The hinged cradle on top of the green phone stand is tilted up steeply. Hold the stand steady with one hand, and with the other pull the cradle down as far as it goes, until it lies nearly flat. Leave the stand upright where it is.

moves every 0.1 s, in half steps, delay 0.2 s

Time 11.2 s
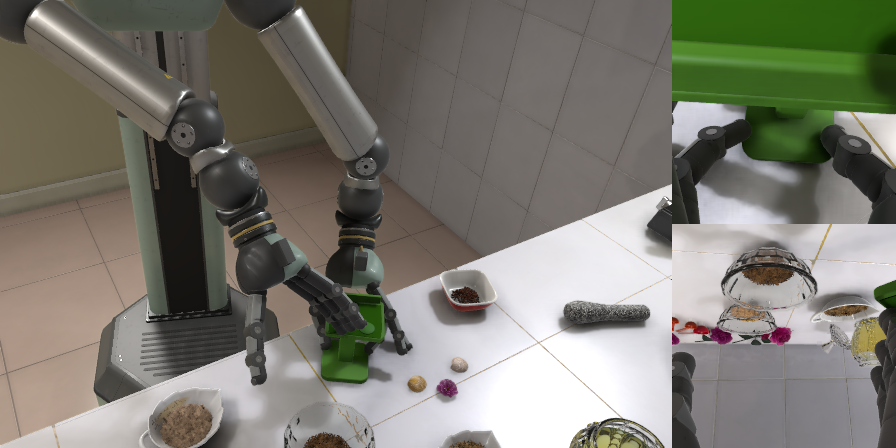C536 R501644381548566442574504567126t500424645i523573648m500574647r477574647e401563447 L517673410498567426400502505050t500536644i523421645m500469647r477408638e477557461

R491476508 L496496502t500498500i500484490m500504499r500494495
R488464508 L497494500t500504500i500483489m500493500
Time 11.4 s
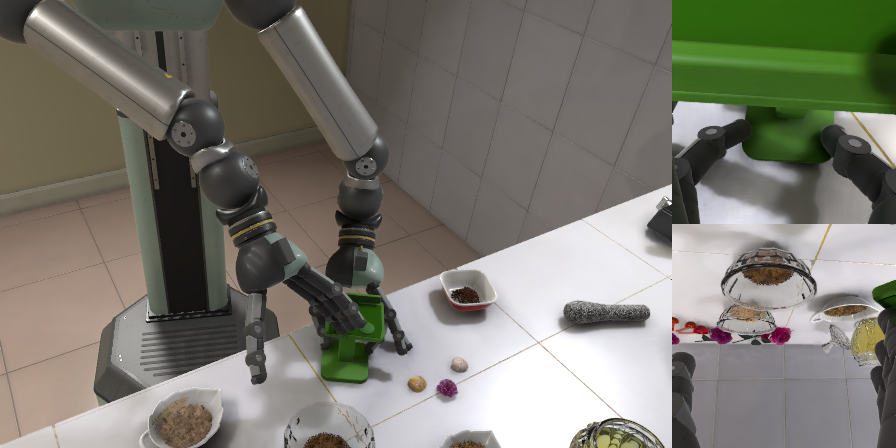C536 R501644381548566442574504567126t500424645i523572648m500574647r477574647e401563447 L517673410498567426400502505050t500536644i523421645m500469647r477408638e477557461

R488462511i500501500 L497492500t500505500i500487491m500491500r500489491
R491472508i500501500 Lt500506500i500488491m500490500r500488490
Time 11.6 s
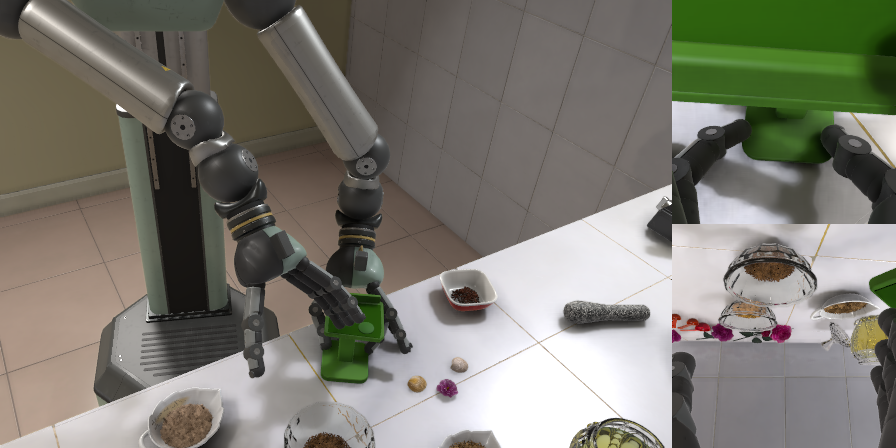C536 R500641382548566442574505567126t500424645i523573647m500574647r477574647e400561446 L517673410498567426400502505050t500536644i523413640m500469646r477408638e477557461

L497496503t500504500i500492494m500495500r500491492
Li500494495r500496496
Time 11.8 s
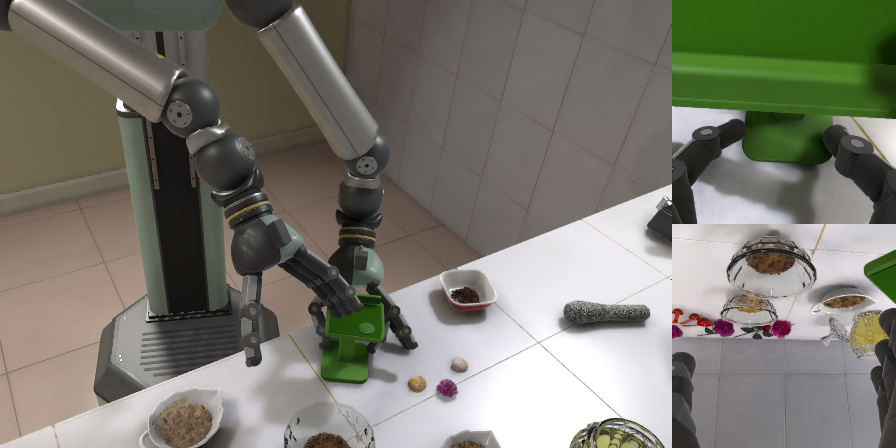C536 R499637383548566442574505567126t500424645i523574647m500574647r477574647e397558445 L517672410498567426400502505058t500539644i523405635m500463647r477404635e476557461

hold
R495496503 L497496503t500502500m500498500
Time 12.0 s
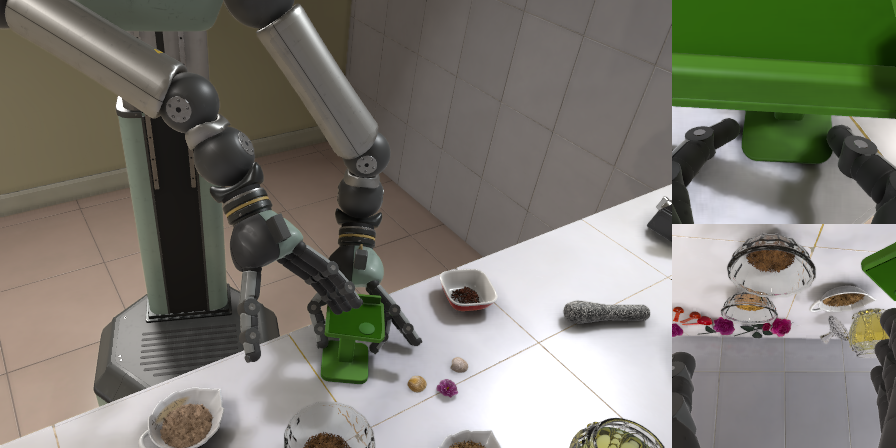C536 R499637383548566442574505567126t500424645i523574647m500574647r477574647e397557444 L516672410498567426400502505063t500541644i523399630m500460646r477398630e476557461

R485486511 L496488507t500505500m500495500
R473474519 L497478516t500508500m500492500
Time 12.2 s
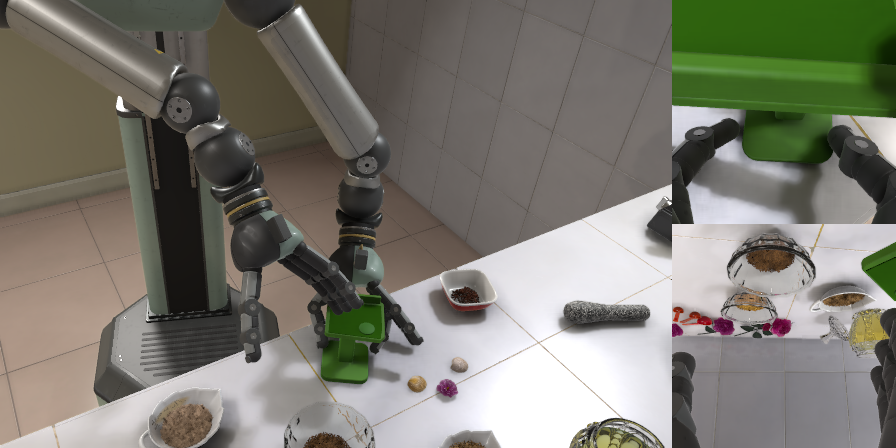C536 R499637383548566442574505567126t500424645i523574647m500574647r477574647e397557444 L517672410497567426400502505064t500541644i523398629m500460646r477398629e476557461

R464464527 L499468536t500511500m500489500
R457462532e459464484 L501458555t500512500m500488500e493482499
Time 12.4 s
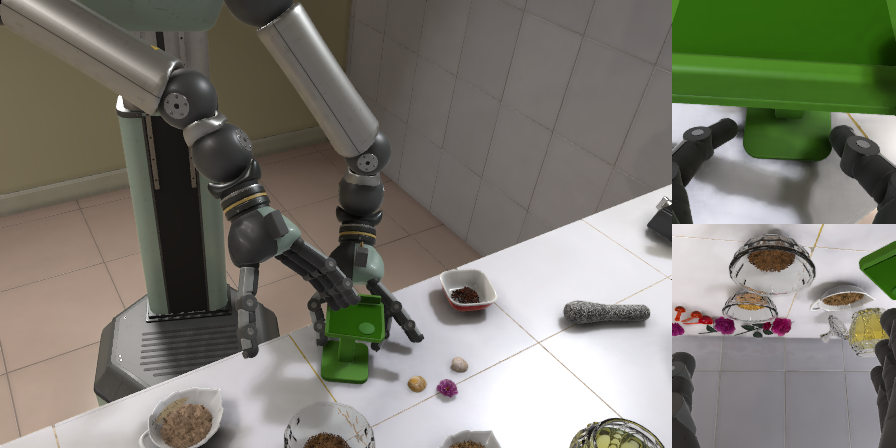C536 R497635384548566442574505567126t500424645i523574647m500574647r477574647e395556443 L517671411498567426400502505068t500544645i523397629m500458647r477397629e476556461

R452462536 L502450569t500513500m500488500e496482502
R455466535 L501448574t500513500m500488500e497488500
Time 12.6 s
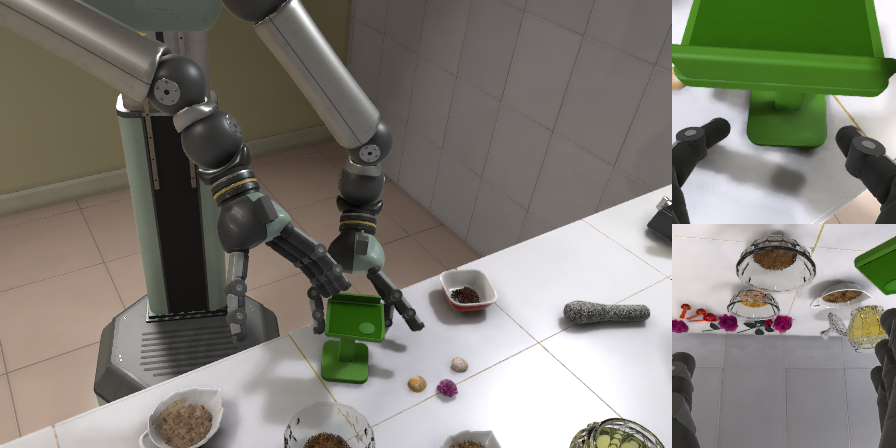C536 R493631387548566442574505567126t500424645i523574647m500574647r477574647e391553441 L517667415498567426400502505080t500549645i523397629m500451647r477397629e475555461

R463474529 L500458562t500513500m500488500
R475482521 L501468545t500512501m500488500
